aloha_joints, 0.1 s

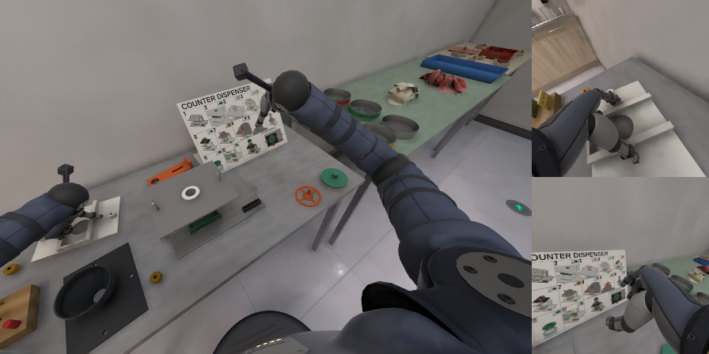R joints 63 39 -43 114 25 -95 82, 626 -206 286, 46 21 -87, 79 -54 29, 43, tips 15 7 124, 15 87 125, 6 44 74, -10 40 66, -22 39 59. L joints 65 49 -79 80 35 -89 136, 626 437 25, 35 3 -94, 8 -100 -1, 96, tips 15 12 123, 23 -106 124, 6 -106 125, -10 -40 66, -22 -39 60. Torso joints 597. Base. Head -21 47. Camera 124 -29 568, 64 -24 -73, -35 -94 0
[1.141, 0.858, -1.383, 1.390, 0.605, -1.549, 2.379, 1.00, 0.015, 0.012, 0.123, 0.023, -0.106, 0.124, 0.006, -0.106, 0.125, -0.010, -0.040, 0.066, -0.022, -0.039, 0.060, 1.096, 0.685, -0.751, 1.981, 0.434, -1.653, 1.426, 0.45, 0.015, 0.007, 0.124, 0.015, 0.087, 0.125, 0.006, 0.044, 0.074, -0.010, 0.040, 0.066, -0.022, 0.039, 0.059, 0.597, 0.000, 0.000, 0.000, -0.362, 0.818]

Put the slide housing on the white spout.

[1.139, 0.858, -1.382, 1.388, 0.608, -1.544, 2.378, 1.00, 0.015, 0.009, 0.124, 0.023, -0.100, 0.125, 0.007, -0.102, 0.125, -0.010, -0.040, 0.066, -0.021, -0.039, 0.060, 1.097, 0.683, -0.751, 1.980, 0.434, -1.653, 1.425, 0.45, 0.015, 0.007, 0.124, 0.014, 0.087, 0.125, 0.006, 0.044, 0.073, -0.010, 0.040, 0.066, -0.021, 0.039, 0.059, 0.596, 0.000, 0.000, 0.000, -0.362, 0.818]
